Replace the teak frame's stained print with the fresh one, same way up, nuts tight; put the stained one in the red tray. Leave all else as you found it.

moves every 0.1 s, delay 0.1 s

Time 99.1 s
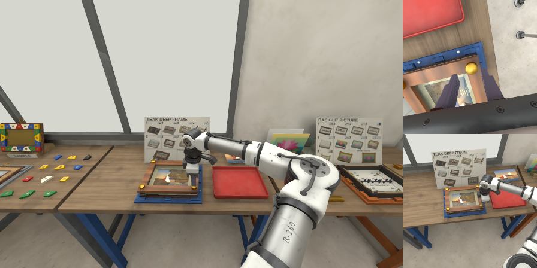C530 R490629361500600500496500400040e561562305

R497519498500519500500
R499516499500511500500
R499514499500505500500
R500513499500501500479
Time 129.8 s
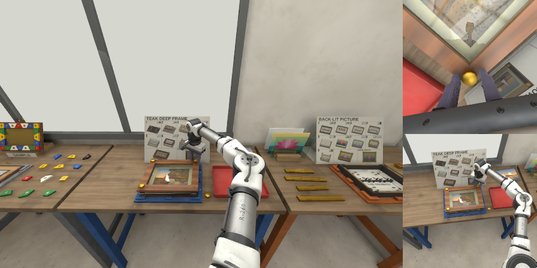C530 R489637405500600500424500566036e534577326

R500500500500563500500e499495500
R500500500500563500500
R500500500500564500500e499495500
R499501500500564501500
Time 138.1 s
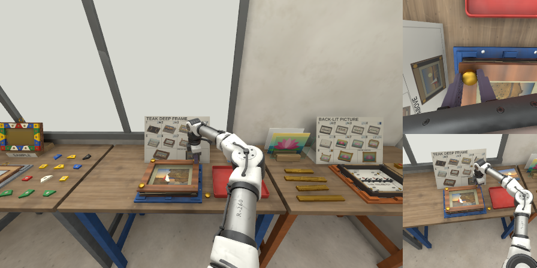C530 R489638405500600500530500405026e533571326

R500500500500437500500e501503500
R500500500500437500500
R500500500500437500500e501503500
R500500500500437500500
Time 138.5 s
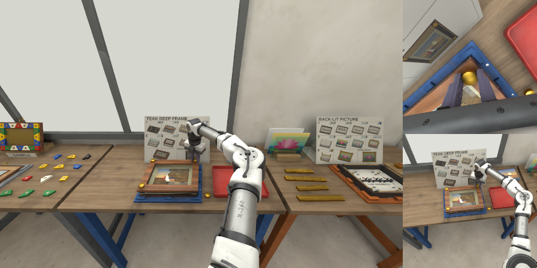C530 R489637405500600500596500472026e533572326

R500500501500436500500e499502501
R500500501500436500500
R500500500500437500500
R499500500500437500500e500502500
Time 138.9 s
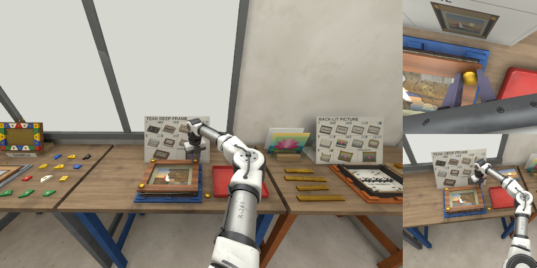C530 R489637405500600500587500549026e533573326

R499500500500437500500
R499500500500436500500
R499500500500436500500e500502500
R499500500500436500500
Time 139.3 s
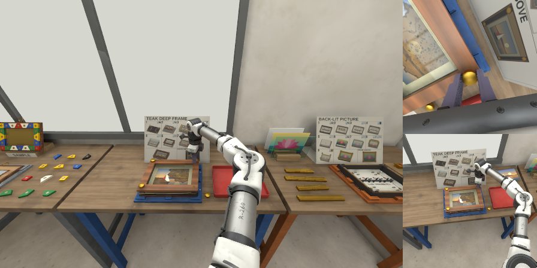C530 R489637405500600500506500600026e533575326

R499500500500437500500
R499500500500437500500e500503500
R499500500500437500500
R499500499500436500500e501500499
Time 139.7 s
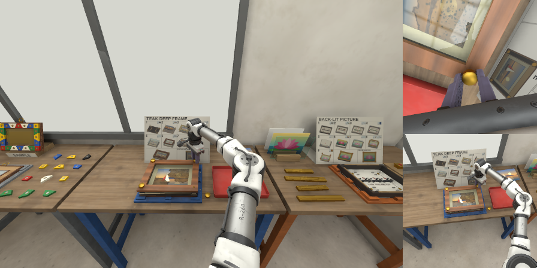C530 R489637405500600500434500575026e533576326

R499500499500436500500
R499500499500436500500e500501501
R500500499500441500510
R500500499500462500509
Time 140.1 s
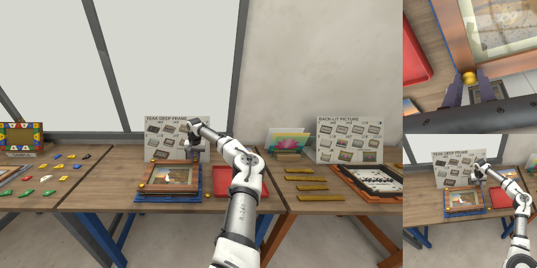C530 R489637405500600500401500483026e534577326

hold
hold
hold
hold
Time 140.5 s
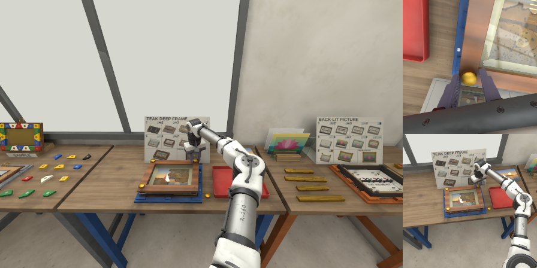C530 R489638405500600500408500462035e534578326

hold
hold
R500500500500524500500e500497499
R500500500500548500500
R500500501500561500500e498497501
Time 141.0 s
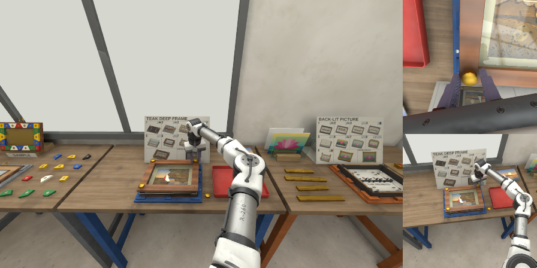C530 R489637405500600500402500482035e534577326

R500500500500562500500
R500500500500562500500e500496499
R500501500500562500500
R500499500500563500500e499496500
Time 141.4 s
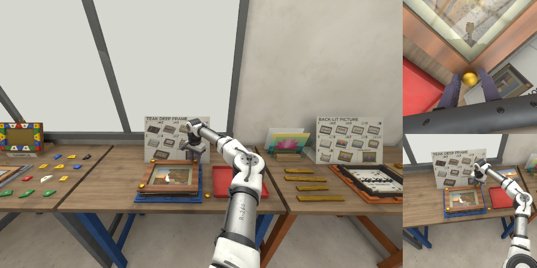C530 R489637405500600500423500564035e534576326

R500499500500563500500
R500499500500562500500e500496499
R500501500500562500500
R500500500500562500500e500496499
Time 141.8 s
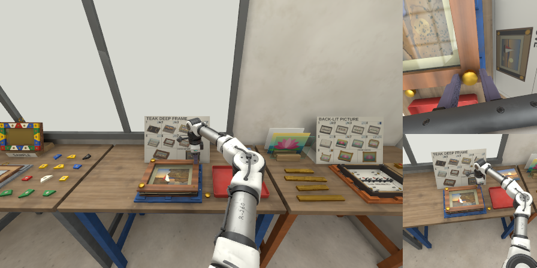C530 R489637405500600500501500600035e533575326

R500501500500563500500
R500500500500563500500e499496500
R499500500500562500500
R500499500500562500500e499495500
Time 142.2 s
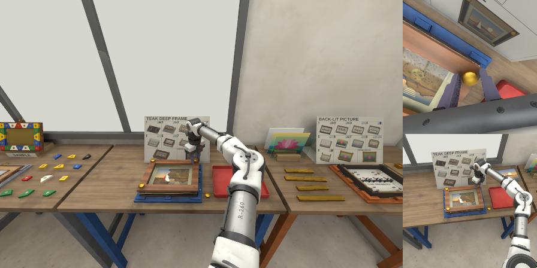C530 R489637405500600500578500562035e533574326

R500500500500562500500
R500500500501563500500e500495500
R499500500501562500500
R500499500500562500500e500494498
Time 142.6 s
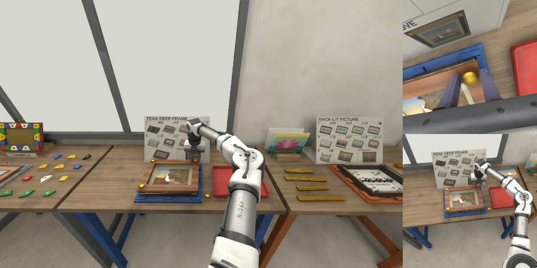C530 R489637405501600500595500468035e533572326

R500500500500558501486
R500500500500538501500
R500500500500516500500
hold
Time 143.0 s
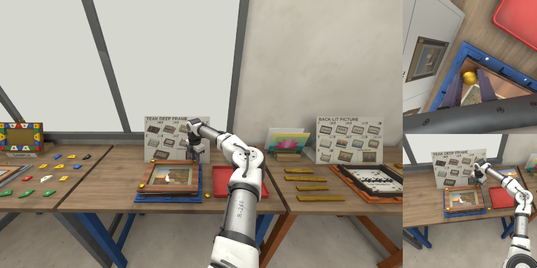C530 R489637405500600500564500423026e533572326

R500500500500496500500
R500500500500475500500e500499500
R500500500500452500500
R500500500500440500500e501504500
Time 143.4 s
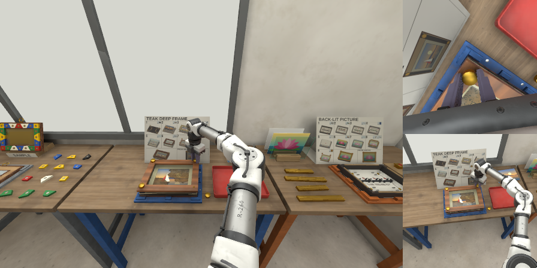C530 R489638405500600500585500448026e533572326

R500500500500438500500
R500500500500438500500e500504501
R500500500500437500500
R500500500500437500500e500500500
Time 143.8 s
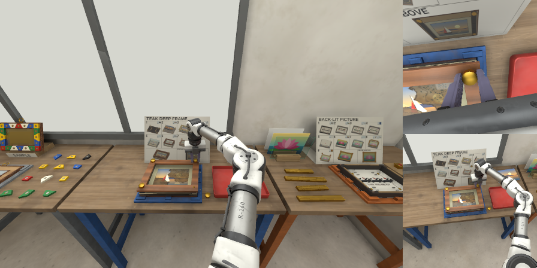C530 R489637405500600500598500521026e533574326

R500500500500438500500
R499500500500438500500
R499500500500438500500e500502500
R499500500500437500500
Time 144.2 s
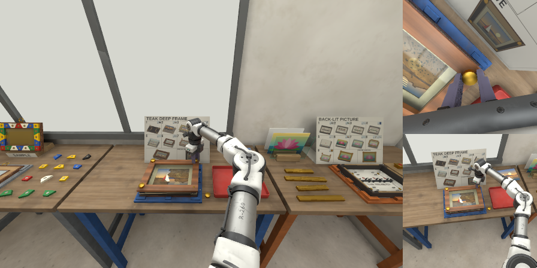C530 R489637405500600500545500589026e533575326

R499500500500437500500
R499500500500437500500e500504501
R499500500500438500500
R499500500500438500500e499500501
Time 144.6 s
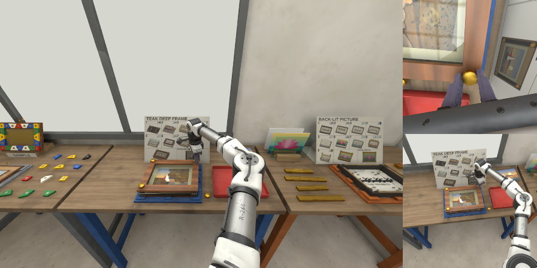C530 R489638405500600500460500591026e533576326

R499500500500437500500
R499500499500437500500e500502501
R499500499500437500500
R500500499500438500500e500502501
